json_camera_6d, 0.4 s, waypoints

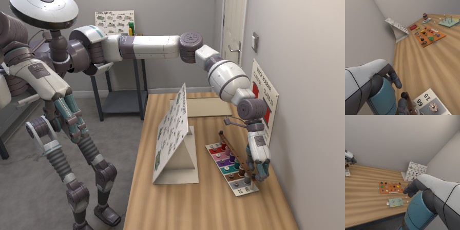R -278 21 693, 5 84 53, 77 31 -56, 119, tips 21 -14 152, 30 130 154, 6 130 155. L 316 228 1037, 6 88 48, -19 -46 87, 16, tips 24 -33 133, 25 -84 135, 8 -54 92. Base. Camera 1643, -4 -85 -53
{"right": {"position": [-0.278, 0.021, 0.693], "rotation": [0.637, -0.437, 0.635, 0.769, 0.310, -0.559], "gripper": 0.119, "thumb": [0.021, -0.014, 0.152], "index": [0.030, 0.130, 0.154], "middle": [0.006, 0.130, 0.155]}, "left": {"position": [0.316, 0.228, 1.037], "rotation": [-0.980, 0.141, -0.144, -0.193, -0.459, 0.867], "gripper": 0.016, "thumb": [0.024, -0.033, 0.133], "index": [0.025, -0.084, 0.135], "middle": [0.008, -0.054, 0.092]}, "base": [0.000, 0.000, 0.000]}

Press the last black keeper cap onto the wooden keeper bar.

{"right": {"position": [-0.278, 0.021, 0.693], "rotation": [0.637, -0.437, 0.635, 0.769, 0.310, -0.559], "gripper": 0.119, "thumb": [0.021, -0.014, 0.152], "index": [0.030, 0.130, 0.154], "middle": [0.006, 0.130, 0.155]}, "left": {"position": [0.291, 0.136, 1.000], "rotation": [-0.980, 0.140, -0.144, -0.193, -0.459, 0.867], "gripper": 0.017, "thumb": [0.024, -0.033, 0.133], "index": [0.026, -0.085, 0.135], "middle": [0.008, -0.054, 0.093]}, "base": [0.000, 0.000, 0.000]}
